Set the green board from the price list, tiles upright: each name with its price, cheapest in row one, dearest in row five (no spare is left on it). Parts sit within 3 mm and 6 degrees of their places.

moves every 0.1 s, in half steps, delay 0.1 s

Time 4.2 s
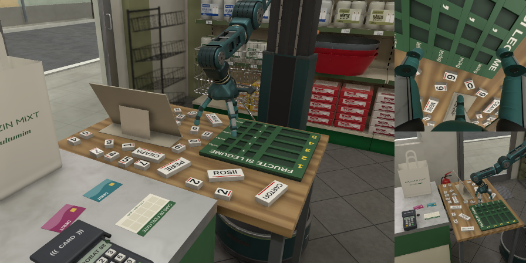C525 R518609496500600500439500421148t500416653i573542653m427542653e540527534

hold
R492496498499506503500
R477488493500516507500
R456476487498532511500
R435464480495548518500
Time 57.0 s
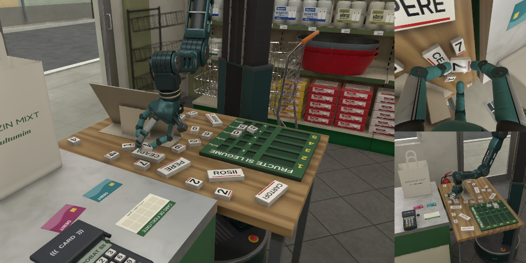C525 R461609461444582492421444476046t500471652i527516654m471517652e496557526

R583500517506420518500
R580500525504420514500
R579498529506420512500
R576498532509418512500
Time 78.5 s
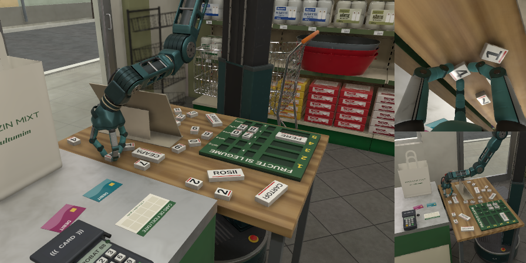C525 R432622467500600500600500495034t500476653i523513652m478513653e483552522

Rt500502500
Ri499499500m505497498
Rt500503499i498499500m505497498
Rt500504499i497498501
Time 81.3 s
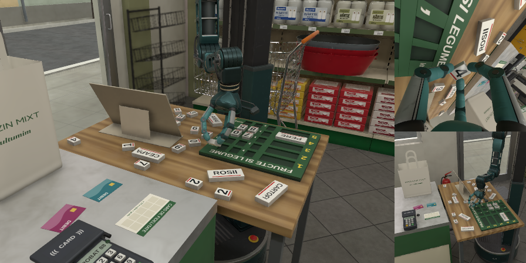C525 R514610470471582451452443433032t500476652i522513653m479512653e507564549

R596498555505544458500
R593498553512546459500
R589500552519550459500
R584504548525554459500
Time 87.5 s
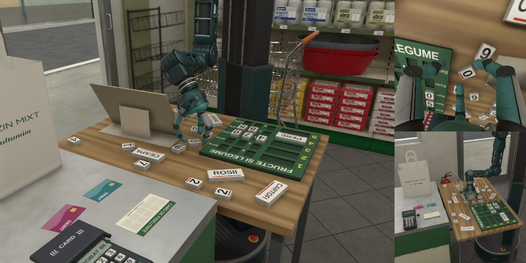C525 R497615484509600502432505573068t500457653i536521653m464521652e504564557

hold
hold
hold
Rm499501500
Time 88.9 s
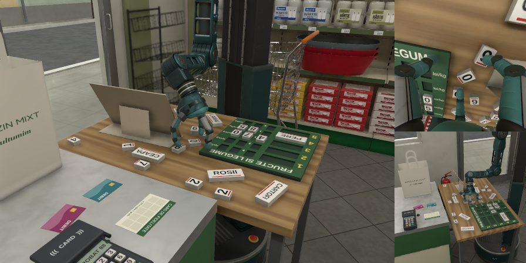C525 R496619483509600502433505574099t500442653i550529652m450529652e504564556

R515502484
R520502478
R523502475
R521502473
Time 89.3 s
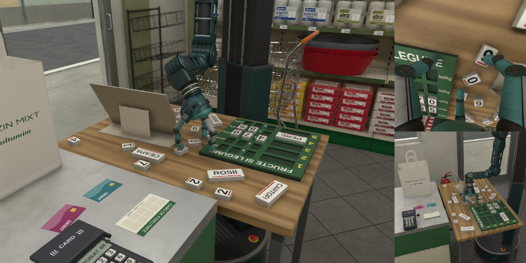C525 R500619479509600502433504574100t500442653i551530652m450529652e504564555

R517502478i500500501
R513502487
R508502493
Ri499499501
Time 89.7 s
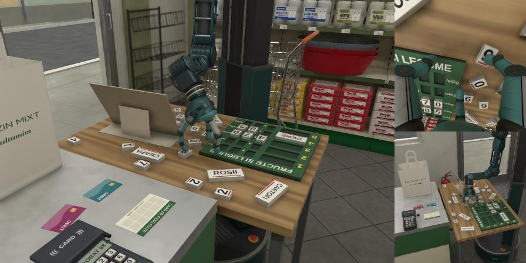C525 R503619476509600502433504574101t500442653i552530652m450529652e503564552

hold
Ri499499500
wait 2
R502500501i498499500
R502496501
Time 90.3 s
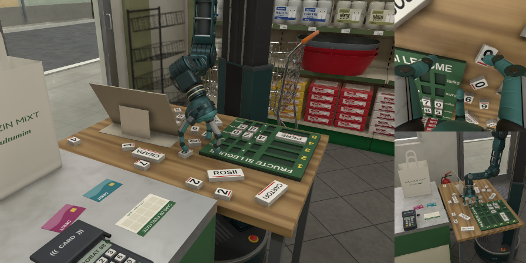C525 R503619475509600502433504574100t500442653i551529652m450529652e503564551

R500492500
R497482500i501500500
R494474498499504502500
R478478495498516509500
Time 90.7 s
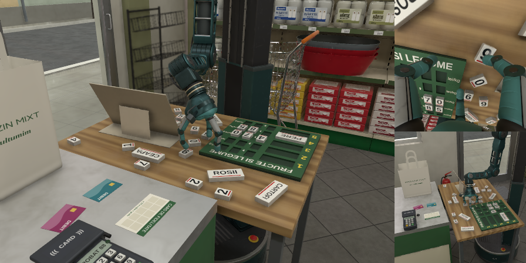C525 R503616475509600502433505574100t500442653i550529653m450529652e503564551

R462488493500530516500
R446496491500540516500
R443502488502544514500
R459512493503532510500
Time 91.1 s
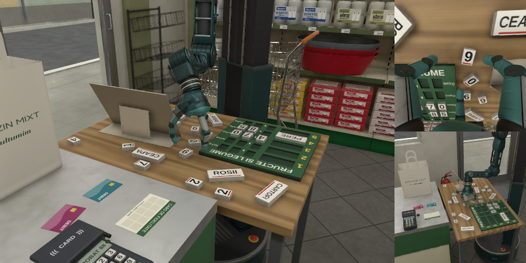C525 R494614474500600501452499588100t500441653i550529652m450529652e503564552

R481516495501518506500
R493514499
R500508500
hold
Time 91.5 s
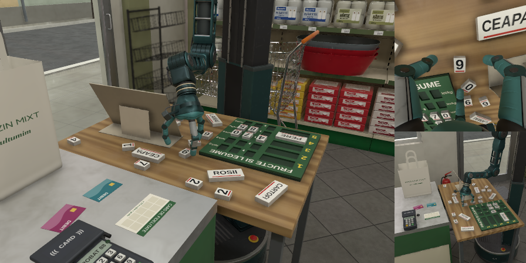C525 R489617473497600502463497593100t500441653i550529652m450529652e503564552

R500500500
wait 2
R498504499t500502500i498499500m502499500
R498508499t500508500i493496500m507496500
R500514497t500511500i490494500m510494500
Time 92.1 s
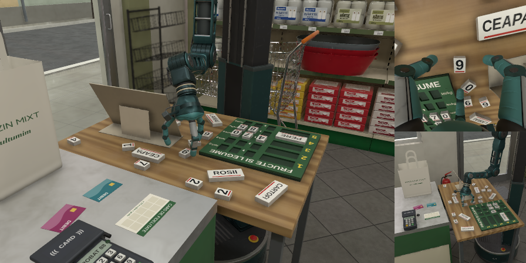C525 R489617473497600502463497593100t500442653i550529652m450529652e503564552

R498518499t500510500i490494500m510494500
R500520500t500511500i490494500m510494500
R500518500t500512500i490494500m510494500
R500514500500500497500t500512500i490494500m510494500
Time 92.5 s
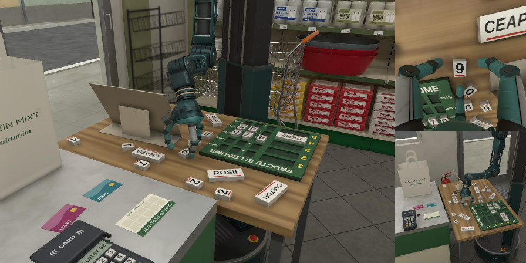C525 R489621473497600502463497593073t500455653i539523653m461522652e503564552

R500508500t500505500i496498500m504498500
Rt500505499i494497499m506497499
Rt500503500i498499500m502499500
Rt500505500i496498500m504498500
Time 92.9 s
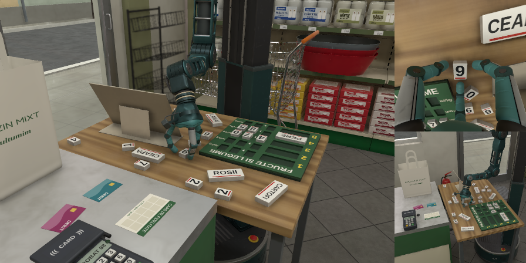C525 R489623473498600502463497593054t500465653i531518652m470517652e503564551

Rt500503499i496498499m504498499
Rt500506500i497498501m503498501
Rt500506501i497498501m503498501
Rt500505501i497498501m503498501
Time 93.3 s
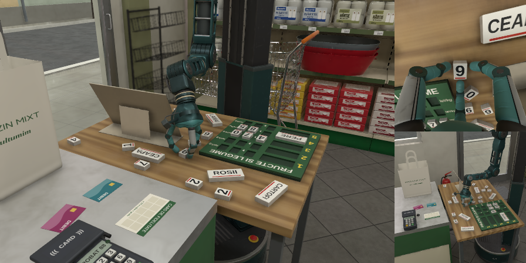C525 R489623473498600502463497593043t500471652i526515652m474515652e503564551

Rt500503500i496497500m503498500
Ri496497499
hold
hold
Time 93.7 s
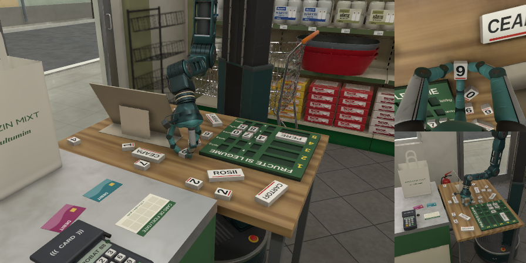C525 R489623473498600502463497593035t500476653i522513653m477513653e503564551

Rt500502499i496498499
Ri495497500
Rt500503498i495497499
Rm501499499
